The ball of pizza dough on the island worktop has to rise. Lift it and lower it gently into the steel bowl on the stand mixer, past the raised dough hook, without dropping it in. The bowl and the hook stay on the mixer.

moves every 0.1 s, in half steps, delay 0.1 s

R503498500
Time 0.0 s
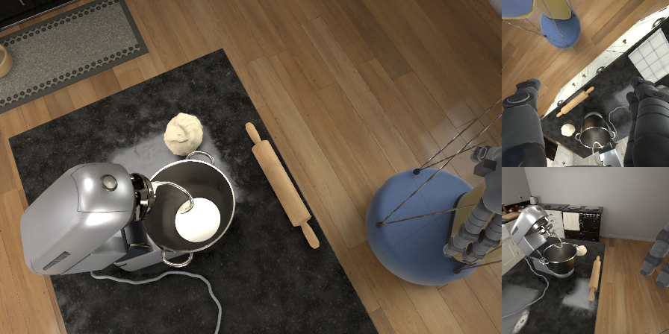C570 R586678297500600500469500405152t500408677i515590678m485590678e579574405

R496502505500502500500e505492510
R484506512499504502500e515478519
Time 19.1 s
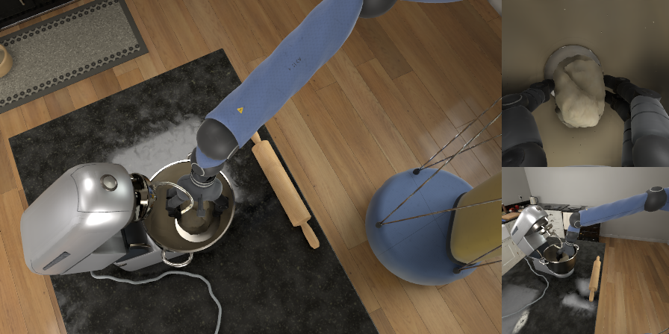C570 R447777318472594480404472500082t500434676i515537678m485540679e551667404

Rt500514500i500493498m500491498
hold
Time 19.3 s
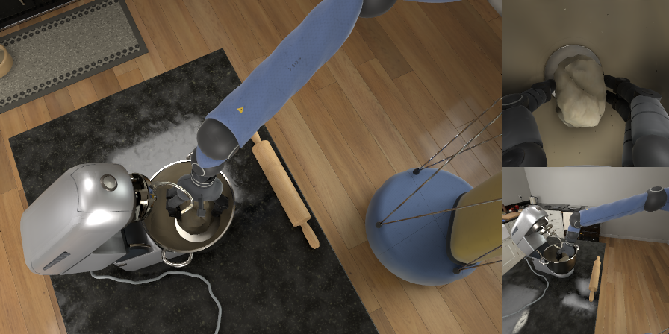C570 R448777318472594480404472500078t500438676i515537678m485541678e551667405

Rt500509500i500492499m500492499
Rt500508500m500492499
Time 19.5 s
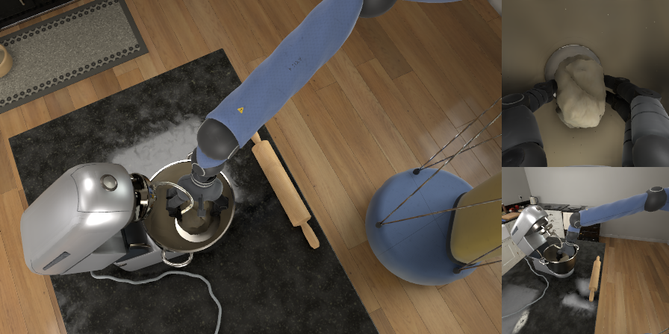C570 R448777318472594480404472500072t500443676i515536678m485539678e551667405

Rt500508500
Rt500508500i500493499m500492499
Rt500508500i500493499
Rt500508500i500493499m500492499
R504498498496500502500t500508500i500493499
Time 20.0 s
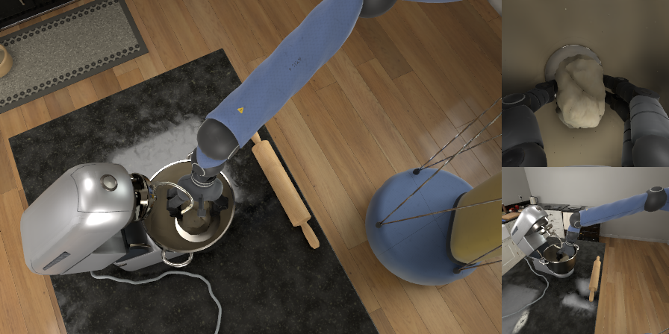C570 R448777318472594480404472500068t500444676i515534678m485537678e551667405

R504494493492500503500i500493499m500492499e500504521
R504490490486498507500t500508500i500493499e499504541
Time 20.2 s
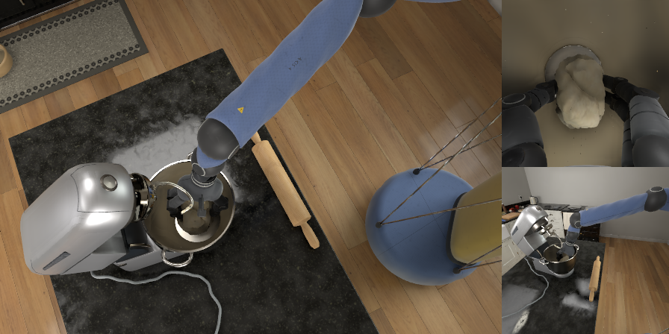C570 R448777317472594479404471500067t500445677i515533678m485536678e551667406

R505486485482496508500i500493499
R503486484478496507500t500508500i500493499m500493499
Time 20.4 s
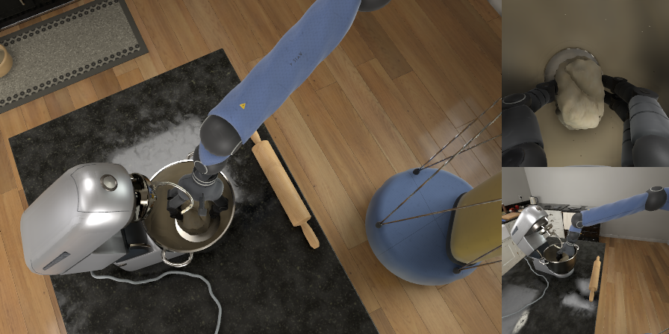C570 R448776317470592475405470501065t500445677i515532678m485535678e551666410

R502484483476496506500t500509500m500493499
R498478487478496504500i500494499
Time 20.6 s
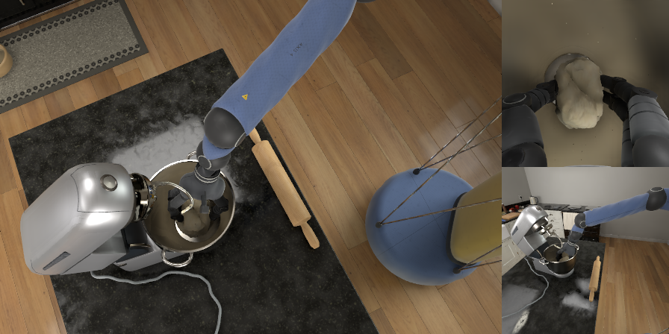C570 R448775315468589468405467502064t500446677i515530678m485534678e550668416

R498476490479498500500t500509499m500493499
R501474496481500494500i500494499
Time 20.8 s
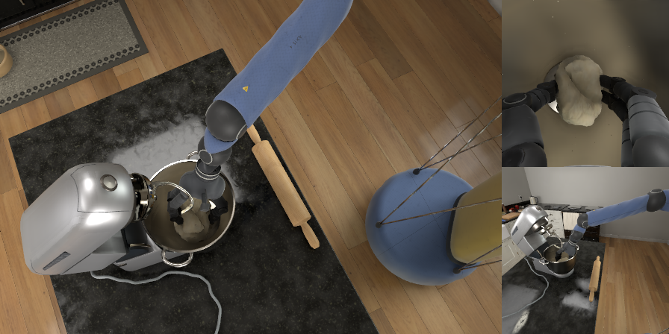C570 R447774313468586461406466503062t500447677i515529678m485533678e550670422

R502470504484500491500t500509499
R502472507489500491500i500494499m500493499
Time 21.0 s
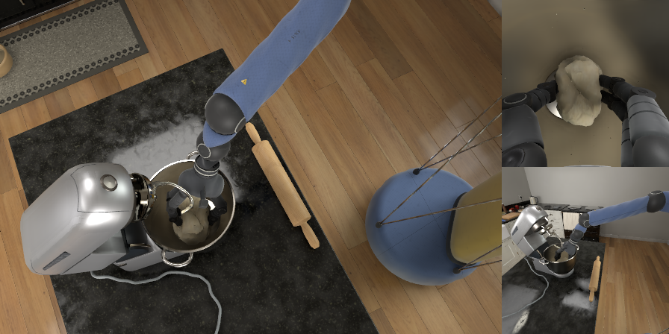C570 R447772312469584455405468506060t500447677i515528678m485532678e551672425

R503480508495500490500
Rt500509500
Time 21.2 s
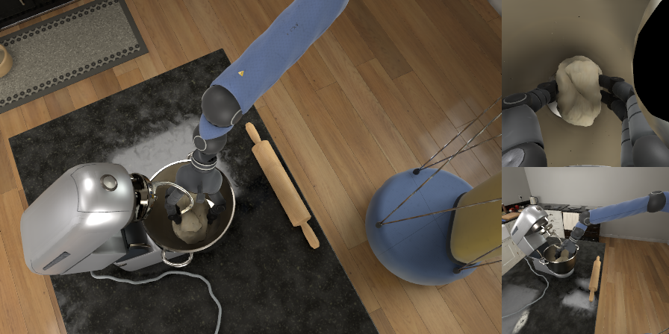C570 R447769313472583451404472507059t500448677i515528678m485532678e551672427

R503492503m500493498
Rt500509499i500495498
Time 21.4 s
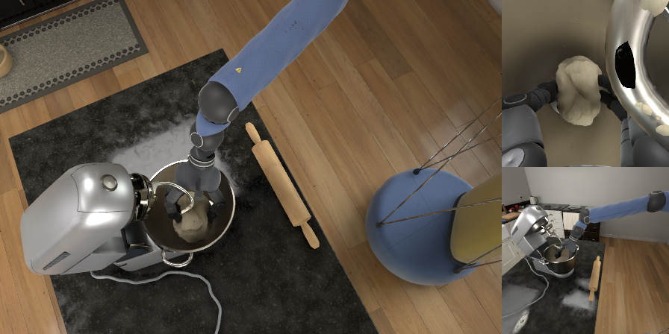C570 R447768313474583451404474507058t500448677i515527678m485531678e551672427

Rt500509499i500494499
hold
Rm500493498
R501494498t500509499
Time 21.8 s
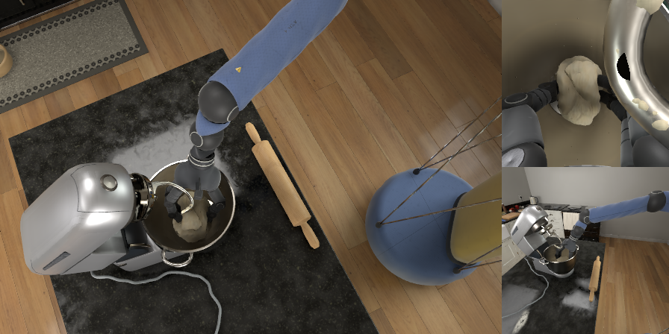C570 R447768314474583451404474507056t500449677i515526678m485531678e551672427

R498494499
hold
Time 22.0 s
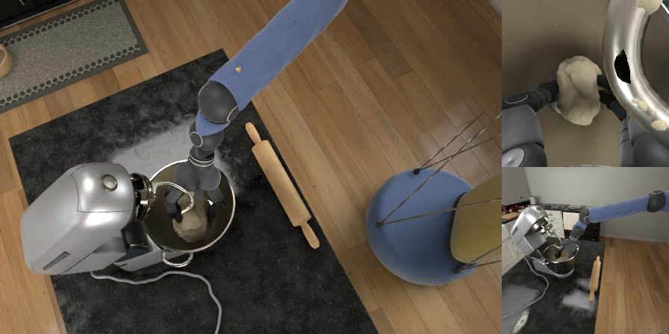C570 R447768313474583451404474507055t500450677i515525678m485530678e551672427

Rt500509499i500495498
Rm500493498
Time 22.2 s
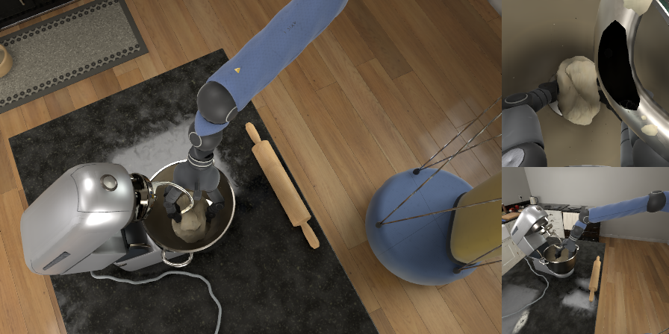C570 R447768313474583451404474507055t500450677i515525678m485530678e551672426

R503494500
Ri500495499m500493499
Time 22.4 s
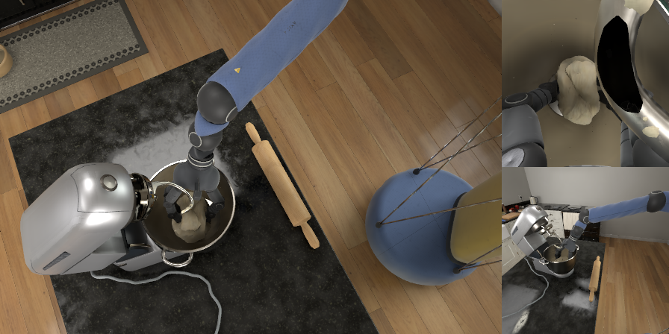C570 R447768313474583451404474507054t500450676i515524677m485530678e551672426

hold
R504498498502500501500
R504502495502498504500t500509499i500495499e498500487
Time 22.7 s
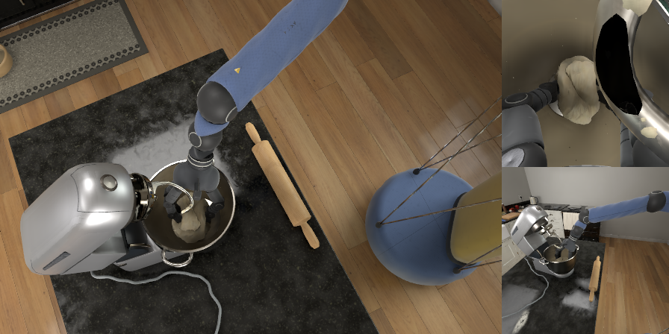C570 R447768313474583451404474507053t500451676i515524677m485529678e551672426

R505506494503496505500m500493498e498500485
R505510494506494508500t500509499e497504482
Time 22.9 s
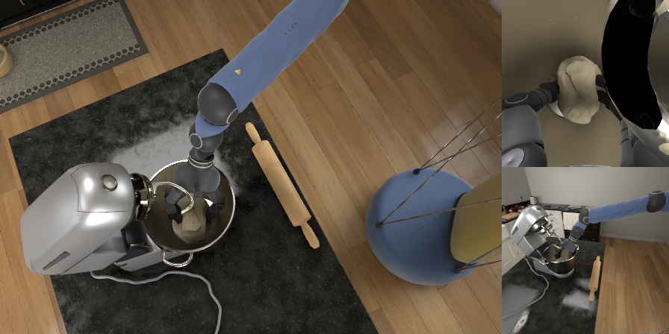C570 R447769313474583451404473506052t500451676i515523678m485528678e551672425

R507512495509494508500t500509499i500495499e500504482
R508512497512496505500e500498473
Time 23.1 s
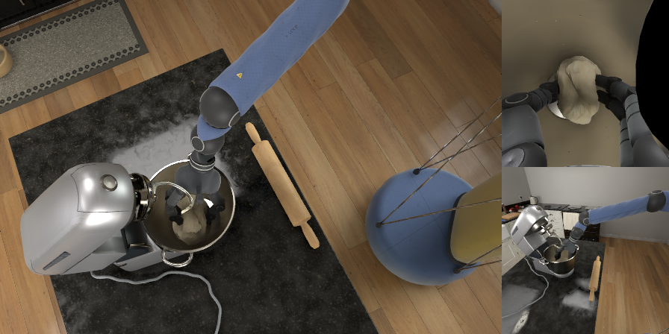C570 R447771312472584452405470504051t500451676i515523678m485528678e551671425

R508512499511498502500t500509499e498492466
R506510502514498499500m500493498
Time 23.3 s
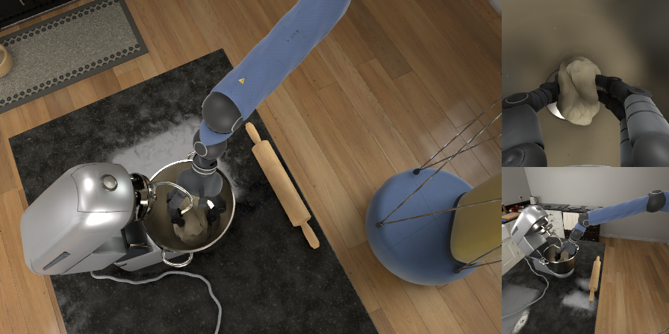C570 R447773312471585455405468501051t500452676i515523678m485528678e550671423

R505510507515498498500i500494498
R505510504514500496500
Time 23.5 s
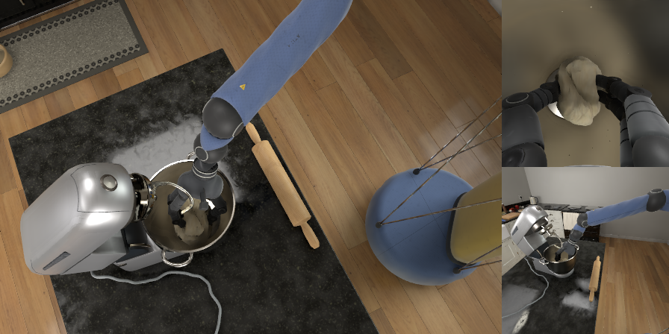C570 R448774312472587459405468499050t500453676i515523678m485528678e550669419

R502506507511500496500t500508499m500492498
R503506505508500497500
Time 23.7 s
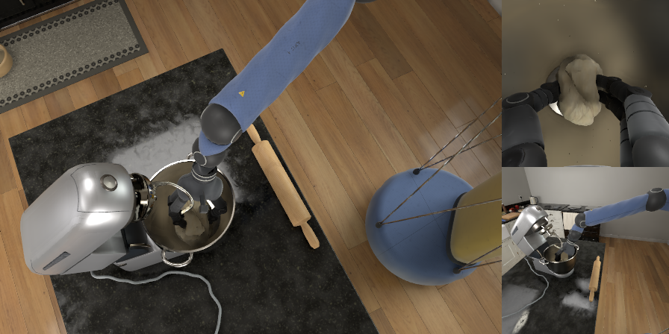C570 R448775312473589463405470497049t500453676i515523678m485528678e550668415

hold
hold
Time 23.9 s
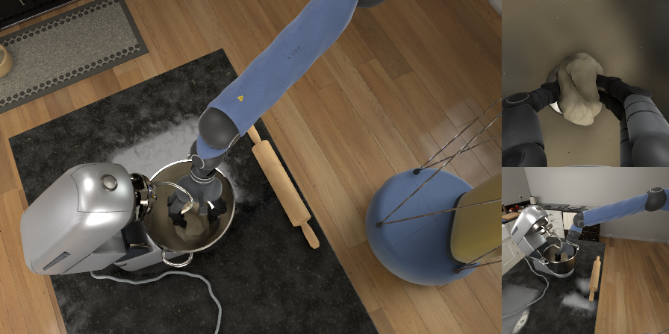C570 R448775312474590465404471496049t500454676i515523677m485528678e551668411

R503502505503500500500
R503502505
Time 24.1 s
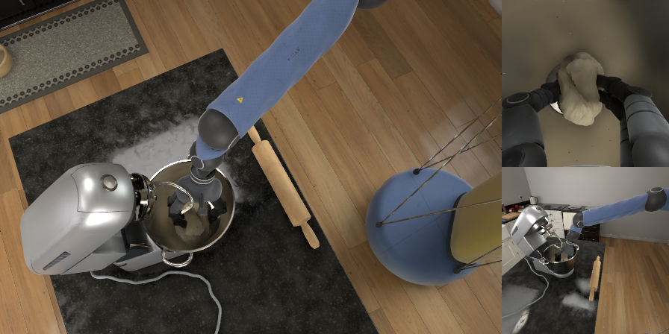C570 R448775312474590466404471496048t500454676i515523677m485528678e551668411

R504494501500500500500
hold
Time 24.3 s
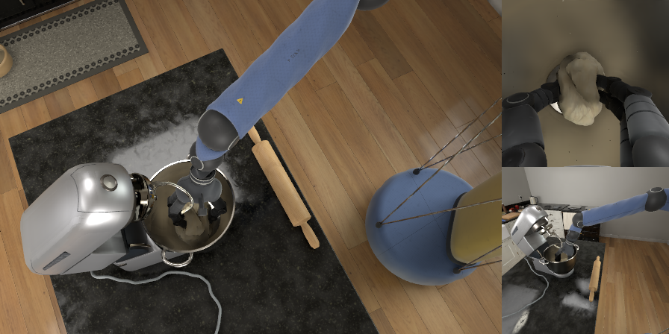C570 R448776312475591467404472496048t500454676i515522677m485528678e551668410

R503496503
hold
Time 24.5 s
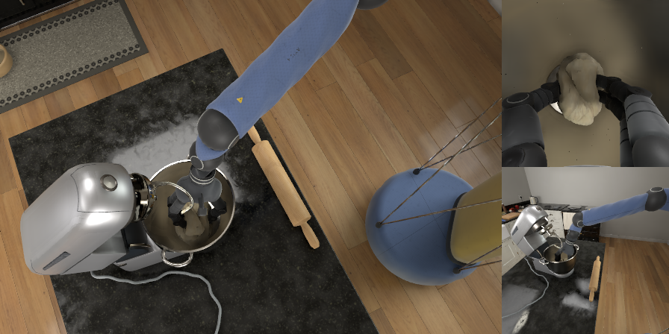C570 R448775312475591466404472496048t500454676i515522677m485528678e551667411

hold
R504494501
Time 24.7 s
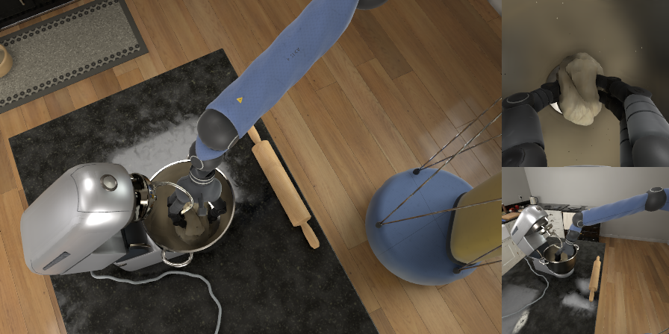C570 R448775312475591466404472496048t500454676i515522677m485527678e551667410

hold
hold
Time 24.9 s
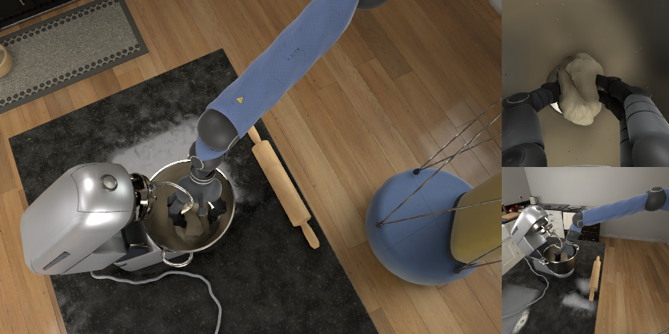C570 R448775312475591466404472496047t500455676i515522677m485527678e551667410

R503496503
R503498503t500507499
Rt500503500i500503501m500500499
Rt500492501i500522502m500518501
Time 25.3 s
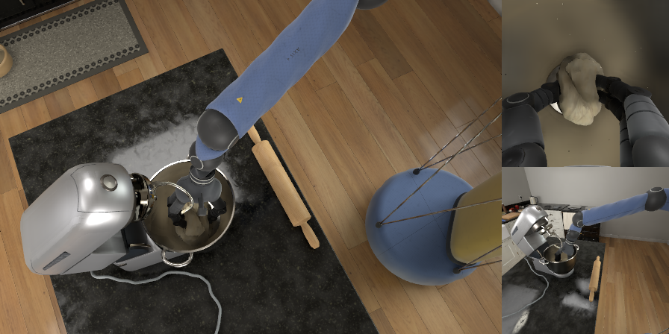C570 R448775312475591466404472496047t500455676i515522677m485527678e551667410

Rt500483501i500531502m500531501
Rt500482500i500531501m500533500
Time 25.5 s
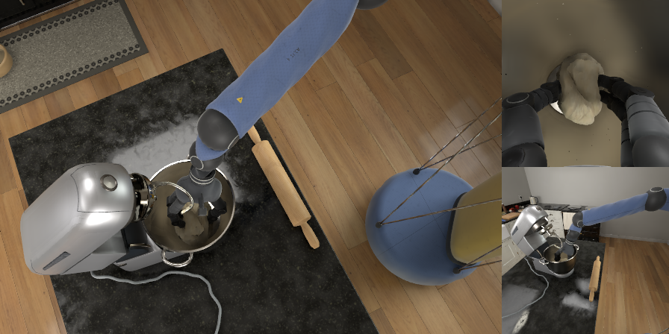C570 R448775312475591466404472496061t500451677i515533679m485536679e551667410

Rt500487500i500524499m500522499
Ri500514498
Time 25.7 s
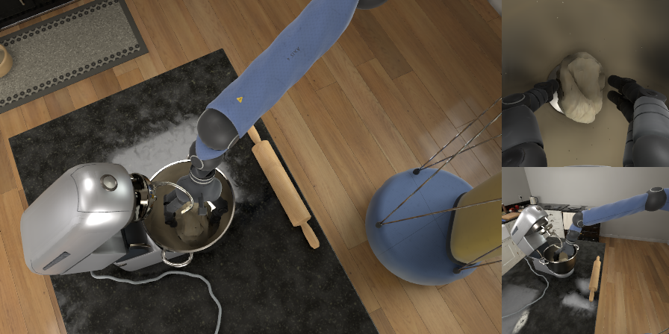C570 R448775312475591466404472496094t500438677i515553680m485558679e551667411

Rm500503499
Rt500500499
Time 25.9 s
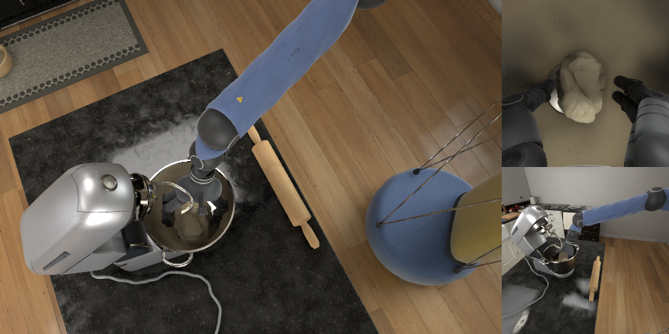C570 R448775312475591466404472496104t500435677i515561679m485563678e551667411

R503498500493498502500
R502496501487498502500
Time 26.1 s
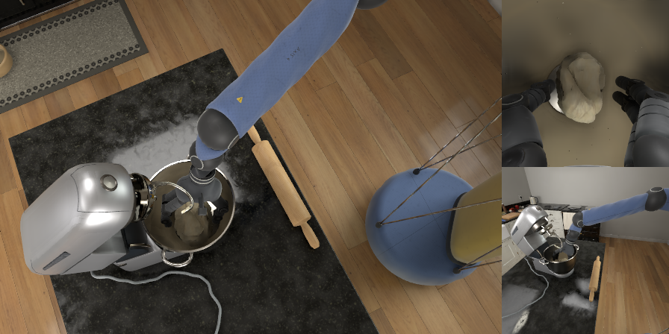C570 R448775312475590466404471496105t500435677i515563678m485563678e551667410

R499486502480496504500
R497474497473494503500
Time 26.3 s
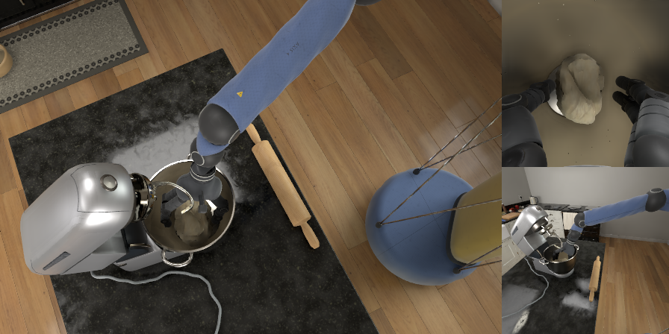C570 R448774312474588461405470496105t500436676i515563678m485563678e551669414

R494468498472494499500
R492466501474494493500
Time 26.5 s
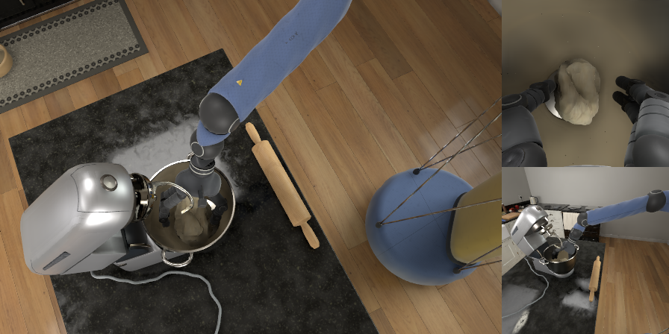C570 R447772311474584452405469497105t500435676i515563678m485563678e551671421

R493460502478492492500
R497456503479490490500
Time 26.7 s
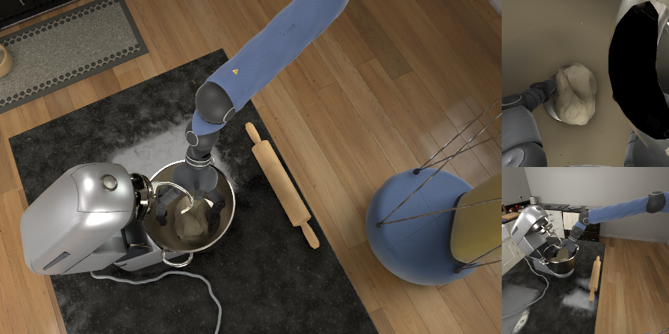C570 R446768311478580444404472498105t500435676i515563678m485563678e551673425

R501450508480488493500e498498511
R501444514480484496500e501492514
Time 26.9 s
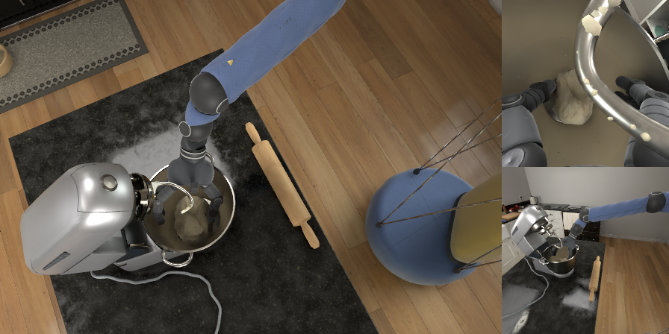C570 R446763312483576438403475496105t500435676i515563678m485563678e551673426

R500440516481482497500e497486503
R498438514483482498500
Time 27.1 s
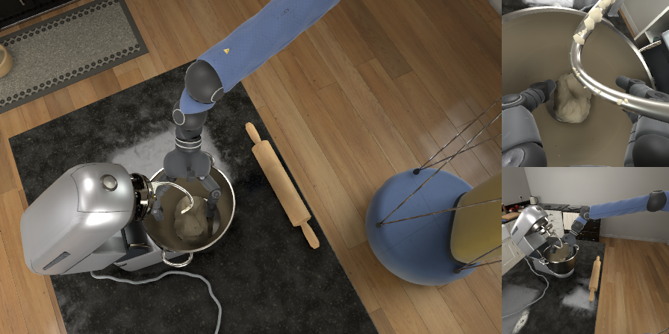C570 R446757313488572432403475491105t500435676i515563678m485563678e551672429

R490442515486486501500
R480446514489488504500
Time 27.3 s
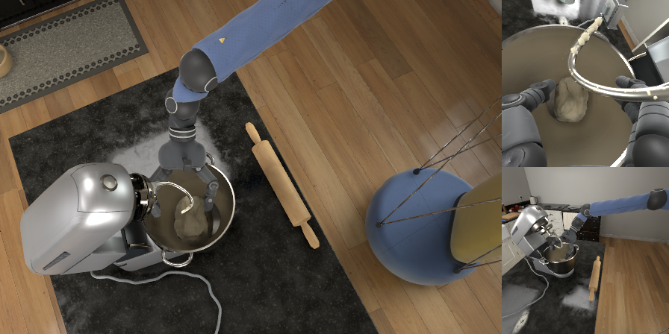C570 R445750315492568427404475487105t500435676i515563678m485563678e551669430

R471452515493492508500
R464454514498496511500
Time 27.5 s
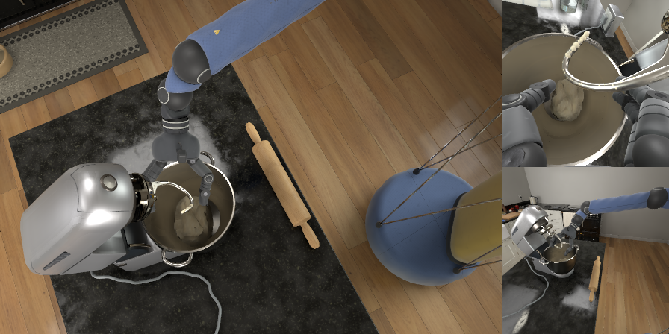C570 R442745317494565424405473484105t500435676i515563678m485563678e551668430

R460456518499500510500
R459456523501500508500
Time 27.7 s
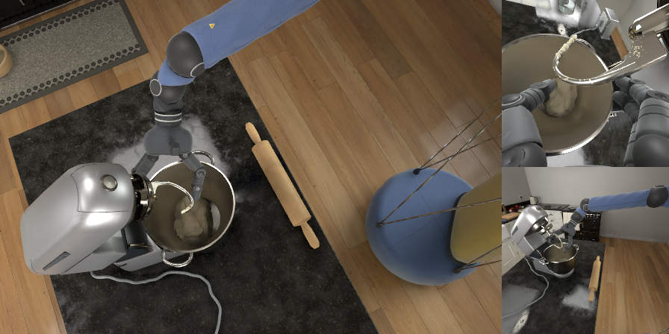C570 R438740318492565424407469483105t500435676i515563678m485563678e550665428

R456454533501500508500
R453448539
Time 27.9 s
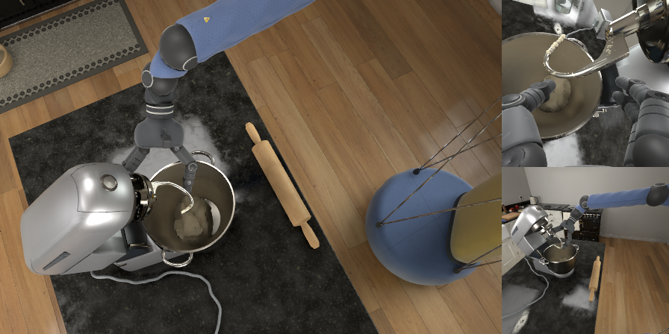C570 R433736321490565424407466483105t500435676i515563678m485563678e550663426

R455444546499500504500
R458442548499500504500e499484449
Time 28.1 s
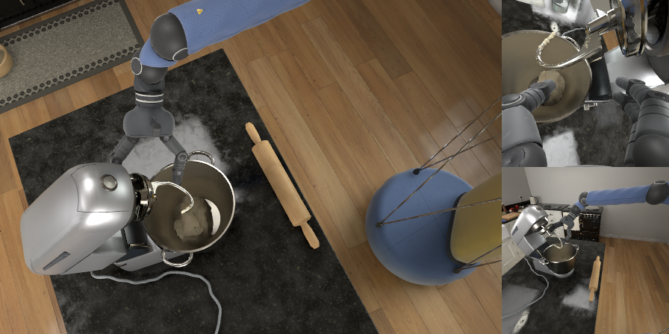C570 R427731326490564424408465483105t500435676i515563678m485563678e550660422

R467438556e501480472
R475434563502500501500e500480479
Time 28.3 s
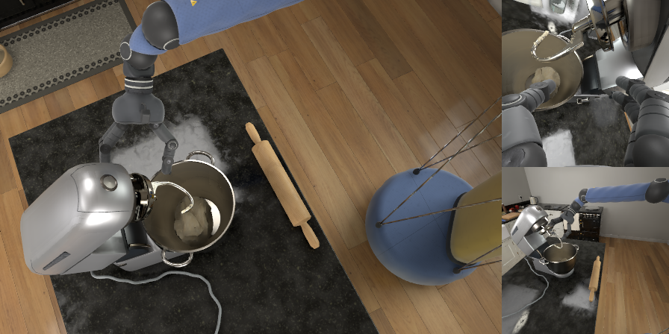C570 R422724331489564424409463483105t500435676i515563678m485563678e550657418

R484444558e501488487
R493456542e500494494
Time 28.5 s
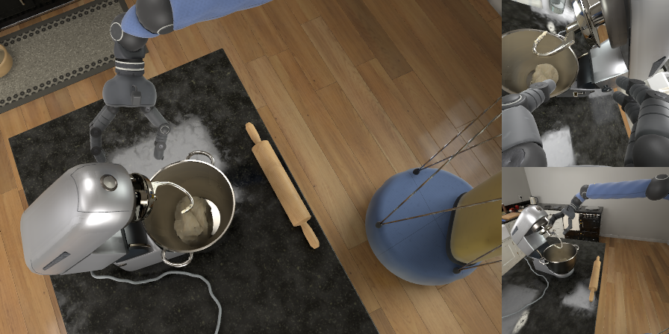C570 R419718338489564424409463482105t500435676i515563678m485563678e550654418

R499476523e500504494
Re499512486
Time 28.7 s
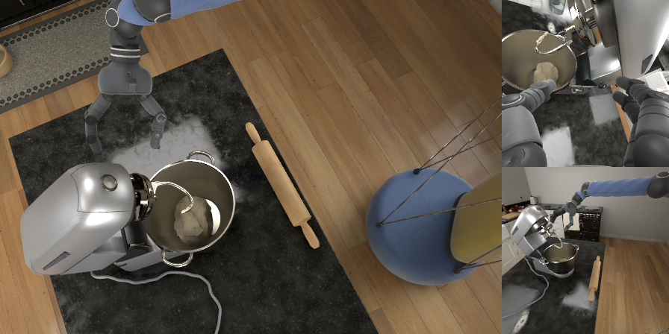C570 R418714342489564424409463482105t500435676i515563678m485563678e550651419

hold
R505500497
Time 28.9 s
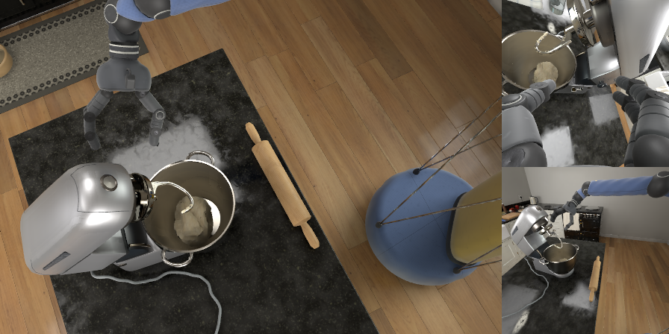C570 R418713343489564424409463482105t500435676i515563678m485563678e550651419

hold
hold
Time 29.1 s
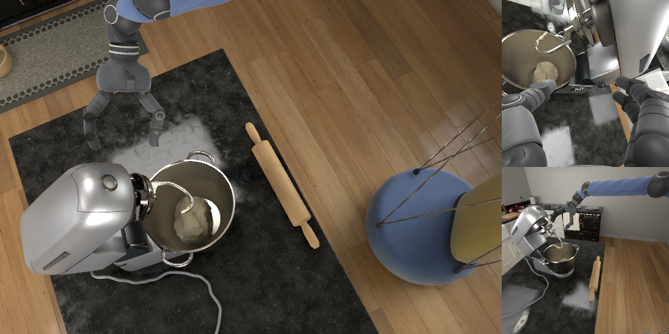C570 R418714342489564424409463482105t500435676i515563678m485563678e550651419

hold
R507498501
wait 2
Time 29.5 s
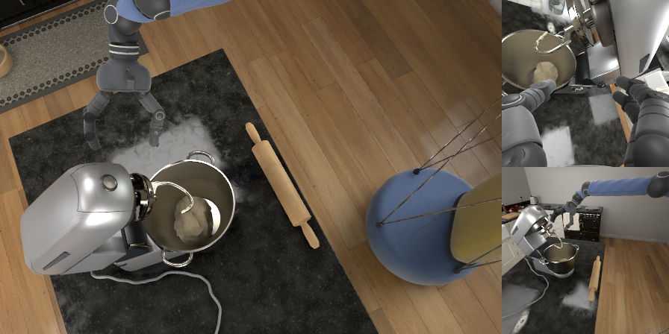C570 R418714343489564424409463482105t500435676i515563678m485563678e550651419

hold
hold
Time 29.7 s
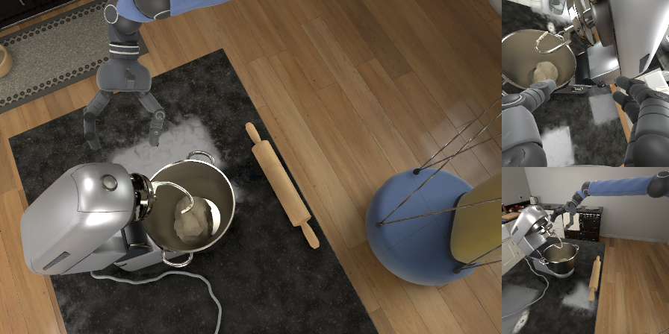C570 R418714343489564424409463482105t500435676i515563678m485563678e550651420

hold
hold
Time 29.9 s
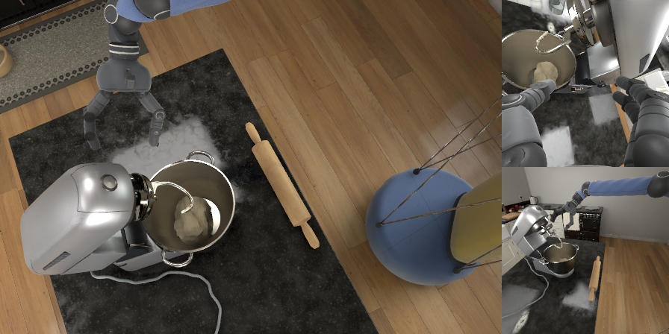C570 R418714343489564424409463482105t500435676i515563678m485563678e550651419

hold
hold
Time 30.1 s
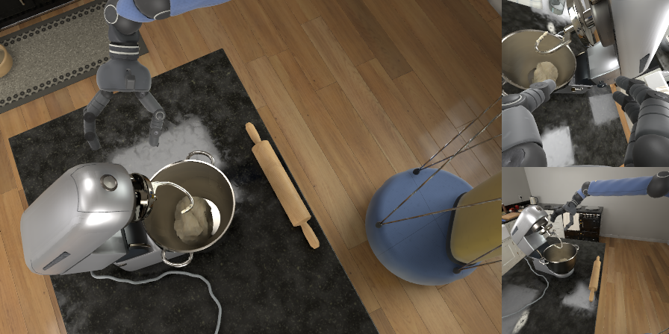C570 R418714343489564424409463482105t500435676i515563678m485563678e550651419

hold
hold
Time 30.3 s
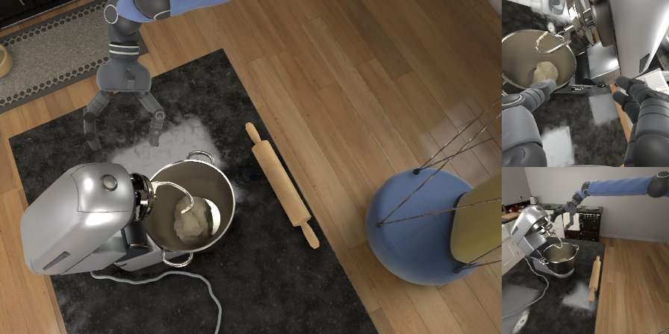C570 R418714343489564424409463482105t500435676i515563678m485563678e550651419

done
